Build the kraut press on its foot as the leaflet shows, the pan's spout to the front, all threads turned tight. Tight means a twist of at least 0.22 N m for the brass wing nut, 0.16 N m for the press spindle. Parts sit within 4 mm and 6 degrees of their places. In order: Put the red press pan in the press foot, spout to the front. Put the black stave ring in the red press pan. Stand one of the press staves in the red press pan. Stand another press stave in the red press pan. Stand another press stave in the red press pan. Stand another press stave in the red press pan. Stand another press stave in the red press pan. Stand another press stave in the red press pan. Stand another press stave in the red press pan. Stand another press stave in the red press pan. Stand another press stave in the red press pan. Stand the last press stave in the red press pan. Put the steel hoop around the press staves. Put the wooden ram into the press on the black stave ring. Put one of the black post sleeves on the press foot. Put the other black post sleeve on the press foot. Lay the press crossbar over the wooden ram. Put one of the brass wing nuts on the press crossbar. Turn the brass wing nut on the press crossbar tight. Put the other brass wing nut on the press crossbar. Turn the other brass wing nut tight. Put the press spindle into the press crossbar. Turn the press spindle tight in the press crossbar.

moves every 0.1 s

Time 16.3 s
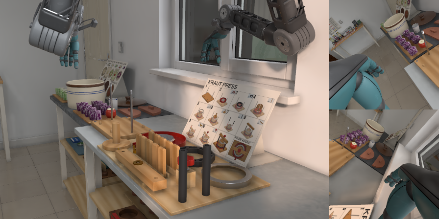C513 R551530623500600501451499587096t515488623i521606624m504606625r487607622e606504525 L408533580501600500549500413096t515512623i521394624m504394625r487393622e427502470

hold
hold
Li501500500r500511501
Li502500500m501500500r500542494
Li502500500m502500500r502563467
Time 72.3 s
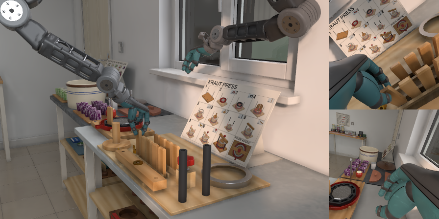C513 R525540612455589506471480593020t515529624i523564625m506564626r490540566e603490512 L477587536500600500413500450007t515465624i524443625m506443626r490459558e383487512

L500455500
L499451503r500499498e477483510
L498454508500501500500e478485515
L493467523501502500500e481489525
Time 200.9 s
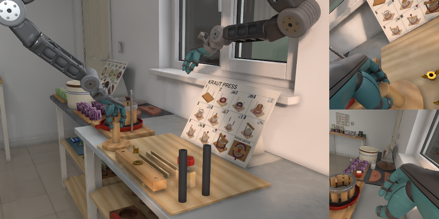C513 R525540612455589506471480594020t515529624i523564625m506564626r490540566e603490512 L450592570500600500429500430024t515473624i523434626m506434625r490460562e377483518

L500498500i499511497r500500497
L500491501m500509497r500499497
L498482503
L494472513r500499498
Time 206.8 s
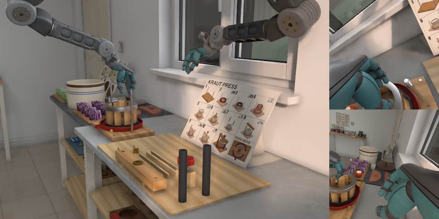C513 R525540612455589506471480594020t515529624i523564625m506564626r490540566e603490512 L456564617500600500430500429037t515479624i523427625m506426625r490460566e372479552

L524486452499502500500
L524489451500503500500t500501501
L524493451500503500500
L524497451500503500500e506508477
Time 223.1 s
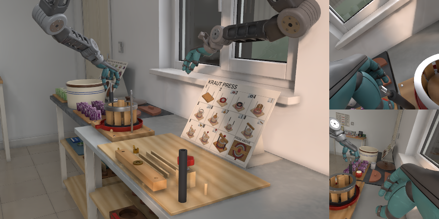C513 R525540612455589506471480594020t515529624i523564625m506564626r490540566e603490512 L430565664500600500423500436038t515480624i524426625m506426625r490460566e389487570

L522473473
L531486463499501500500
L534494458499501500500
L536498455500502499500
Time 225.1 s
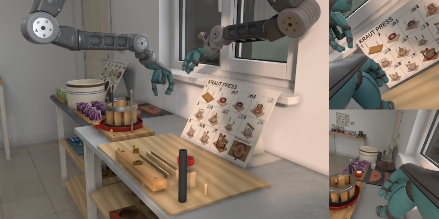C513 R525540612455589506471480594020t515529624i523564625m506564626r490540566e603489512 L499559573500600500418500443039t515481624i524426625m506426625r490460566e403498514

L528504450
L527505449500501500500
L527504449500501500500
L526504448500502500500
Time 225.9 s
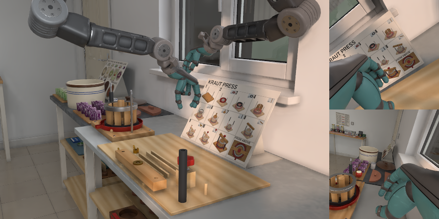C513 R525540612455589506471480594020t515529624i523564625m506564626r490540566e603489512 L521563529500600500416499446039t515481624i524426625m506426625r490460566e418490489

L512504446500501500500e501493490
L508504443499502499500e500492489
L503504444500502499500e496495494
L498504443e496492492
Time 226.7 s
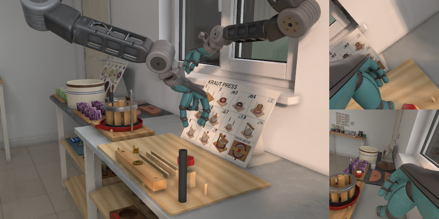C513 R525540612455589506471480594020t515529624i523564625m506564626r490540566e603490512 L521566482500600500414500449039t515481624i524426625m506426625r490460566e416484482

L481503447e495492493
L482503450
L484504457500501500500
L490508471
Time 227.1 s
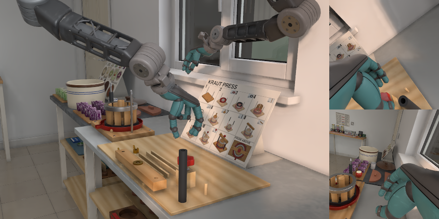C513 R525540612455589506471480594020t515529624i523564625m506564626r490540566e603490512 L514567461500600500413500450039t515481624i524426625m506426625r490460566e415481480

L495511486
L499508497
hold
hold
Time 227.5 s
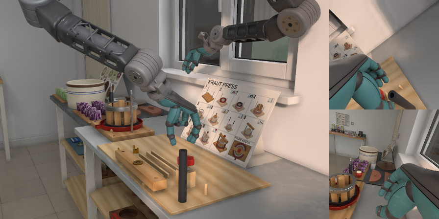C513 R525540612455589506471480594020t515529624i523564625m506564626r490540566e603490512 L513570458500600500413500451039t515481624i524426625m506426625r490460566e416482480

L500500500
L500501500
L500505500
L501511501500500501500
L501518501
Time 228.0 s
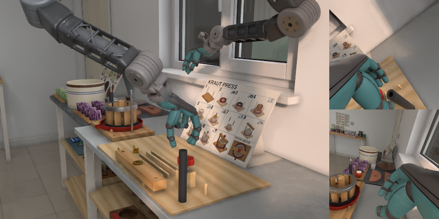C513 R525540612455589506471480594020t515529624i523564625m506564626r490540566e603490512 L513572458500600500413500451039t515481624i524426625m506426625r490460566e417483481

L501522501t500494500i500506500m500506500
L500520501t500488500i500512500m500512500
L500514500t500489500i500512500m500513500
L500507500t500490500i500506500m500506500
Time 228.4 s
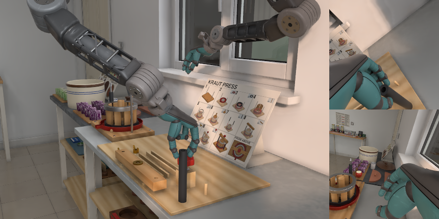C513 R525540612455589506471480594020t515529624i523564625m506564626r490540566e603490512 L513580458499600500413499451019t515471624i524437626m506437626r490460566e422486483

Lt500497500i500505500m500504500
Lt501493498i499505499m500504498r500500499
Lt502484494i498510496m499509495r500500497
Lt503476490i497512495m499511494
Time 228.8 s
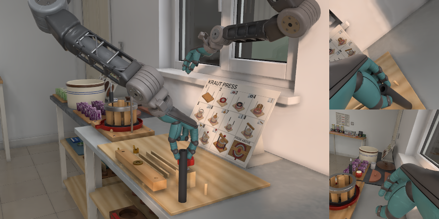C513 R525540612455589506471480594020t515529624i523564625m506564626r490540566e603490512 L513580458499600500413499451014t515469624i524439626m506440625r490460565e422486483

Lr500500497
Lt503475491i498515495m500511496r500500497
Lt503476491
Lr500500497
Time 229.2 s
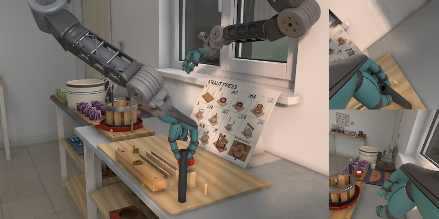C513 R525540612455589506471480594020t515529624i523564625m506564626r490540566e603490512 L513581458499600500413499451013t515468624i525439625m507441625r490460561e422486483

hold
Lt503477492i496513496m499510496r500499497
Lt502479493m499509496
L500499500t502480493i497512496r500499498
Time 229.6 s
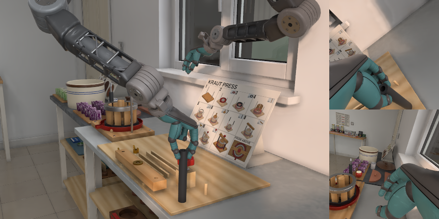C513 R525540612455589506471480594020t515529624i523564625m506564626r490540566e603490512 L513580458499600500413499451013t515468624i524439626m506441625r490459558e422486483

L500492499t502481494i498512496m499508497r500499498
L500482499t502483494i498511496m500507497
L500466499i498510496m500506497r500499499
L500453503t502484495
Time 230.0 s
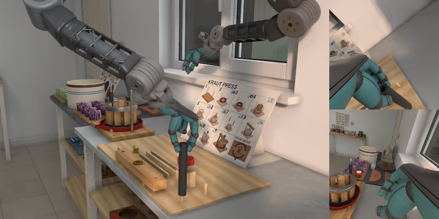C513 R525540612455589506471480594020t515529624i523564625m506564626r490540566e603490512 L513573458499600500413499451013t515469624i524439626m506441625r490458556e418483481

L500451512t502483494e474486494
L500457524500501500500t502480493i498512496m499508497e475495503
L501469539500502500500t502478492i498513495m499509496e478500509
L500479549500502500500t502477491i498514495e482502510
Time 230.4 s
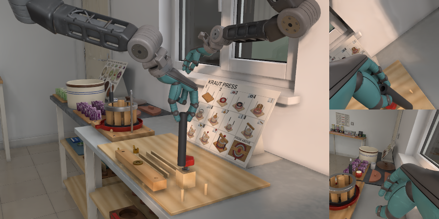C513 R525540612455589506471480594020t515529624i523564625m506564626r490540566e603490512 L513555467499600499412499452013t515468624i524439625m506441625r490457556e408480481

L500486555501502500500e485505512
L500488556501503500500
L500488556500503500500t503478492
L500488557500502500500
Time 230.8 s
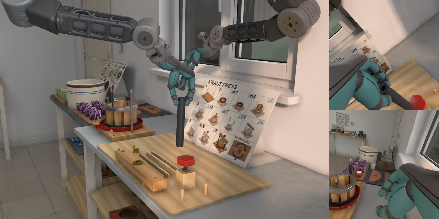C513 R525540612455589506471479594020t515529624i523564625m506564626r490540566e603490512 L513549491500600499410499455013t515468624i525439625m506441625r490457556e402482486

L499489556500502500500
L498488556500502500500t503480493i497513496
L497488556501502500500
L496488556501503500500m500508496
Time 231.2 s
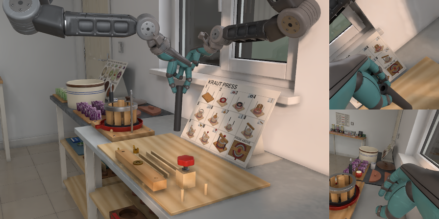C513 R525540612455589506471479594020t515529624i523564625m506564626r490540566e603490512 L512544514500600500409500458013t515468624i524439626m506441625r490457556e400488495

L495488556t502481494m500507497
L494488556500502501500t502482494i498513495
L493488555500502501500i498512495
L493488556500503500500t502482494m500506497
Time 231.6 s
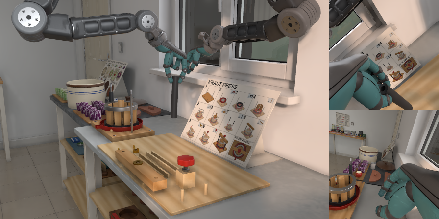C513 R525540612455589506471479594020t515529624i523564625m506564626r490540566e603490512 L509540538499600500408499462013t515469624i524439626m506441625r490457556e399494508

L491487556
L489487556500502500500t502480493m500507497
L488488555499503500500t502479493i497513496
L487488555500503500500t502479492i497513495
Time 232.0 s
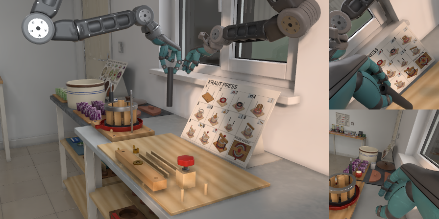C513 R525540612455589506471479594020t515529624i523564625m506564626r490540566e603490512 L504534561500600500406500466013t515468624i524439625m506441625r490457556e398499525

L483487553500502500500m499508496
L479487551500502500500t502479493m499508497
L474488549500502500500
L469489547500502500500t503478492i498514495
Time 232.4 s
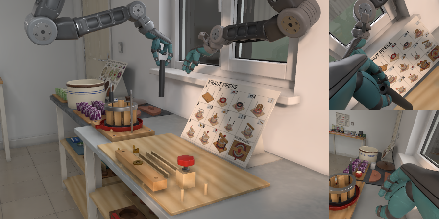C513 R525540612455589506471479594020t515529624i523564625m506564626r490540566e603490512 L496529583500600500405500469013t515468624i524439625m505441625r490457556e392497540

L463489542500502500500
L459489539500502500500t502479492
L455489534500502500500t502480493
L453490530500502500500e467470507
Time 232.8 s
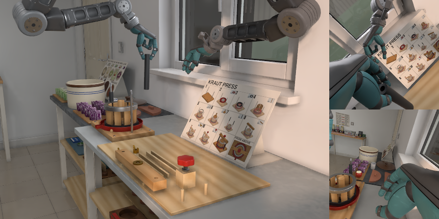C513 R525540612455589506471479594020t515529624i523564625m506564626r490540566e603490512 L479525599500600500404500472013t514468624i524439625m505441625r490457556e379487549

L455492525500502500500t503481493i497513495
L462495521500502500500
L474501514t503481494m501507497
L487508507
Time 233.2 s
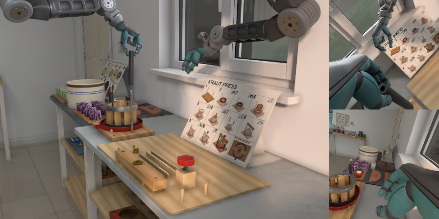C513 R525540612455589506471479594020t515529624i523564625m506564626r490540566e603490512 L463523608500600500403500475013t515468624i524439625m506441625r490457556e368476549

L496508502
hold
hold
L501501500
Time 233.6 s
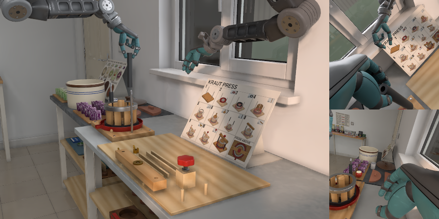C513 R525540612455589506471480594020t515529624i523564625m506564626r490540566e603490512 L462525608500600500403500475013t515469624i524439625m507441625r490457556e368476549

L501503501t502481493i498512496m499506497
L501504502
L502504502
L502503502
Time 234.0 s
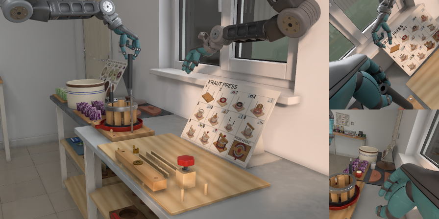C513 R525540612455589506471480594020t515529624i523564625m506564626r490540566e603490512 L462526609500600500403500475013t515468624i524439626m506441625r490457556e369477549

L501503502t502480493i497514495m500508497
hold
hold
hold
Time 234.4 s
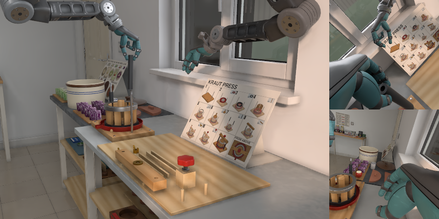C513 R525540612455589506471480594020t515529624i523564625m506564626r490540566e603490512 L463527609500600500403500475013t515468624i524439626m506441625r490457556e370477549

L501500500
hold
L501500500
L501500500t502481494m500507497
hold
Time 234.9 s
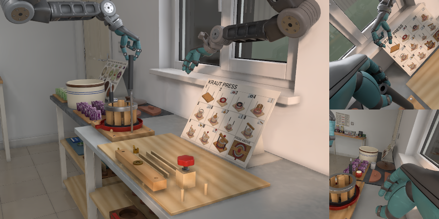C513 R525540612455589506471480594020t515529624i523564625m506564626r490540566e603490512 L463527609500600500403500475013t515468624i524439626m506441625r490457556e370478549

L501500500
L501500500i498512496
hold
Lt502482494m499506497
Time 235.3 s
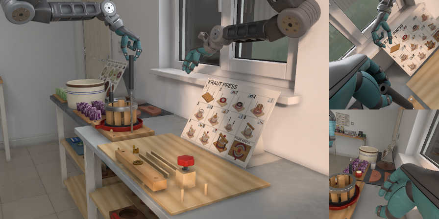C513 R525540612455589506471480594020t515529624i523564625m506564626r490540566e603490512 L463527610500600500403500475013t515468624i524439626m507441625r490457556e370478550

Lt502483494
hold
L499500500
L499501500t502482494
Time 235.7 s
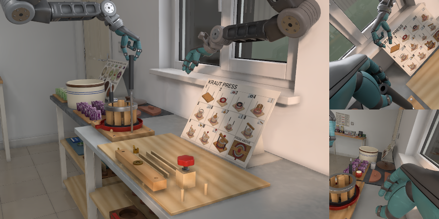C513 R525540612455589506471480594020t515529624i523564625m506564626r490540566e603490512 L463527609500600500403500475013t515468624i525439626m506441625r490457556e370478550

L499502500
L499503500t502481493i497513495m500507497
L499505500
L499505500
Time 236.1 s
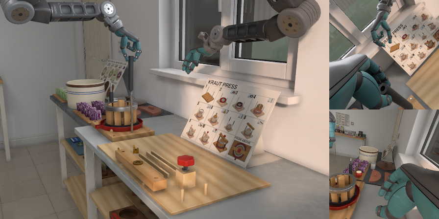C513 R525540612455589506471480594020t515529624i523564625m506564626r490540566e603490512 L463528610500600500403500475013t515468624i524439625m506441625r490457556e370478549

L500499500t503480493
Lt503479493i497514495
hold
hold
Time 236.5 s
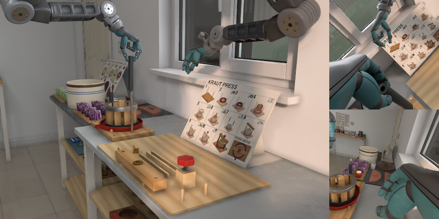C513 R525540612455589506471480594020t515529624i523564625m506564626r490540566e603490512 L463528610500600500403500475013t515468624i523439626m506441625r490457556e370478549

hold
hold
L500497500
L500495500
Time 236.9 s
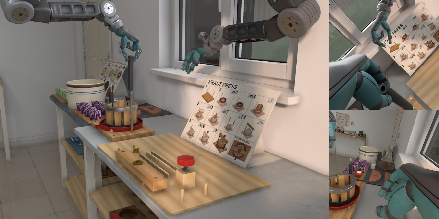C513 R525540612455589506471480594020t515529624i523564625m506564626r490540566e603490512 L463528610500600500403500475013t515468624i523439626m506441625r490457556e370478549

L500496500
hold
hold
hold
L501499499t502480493i498514495
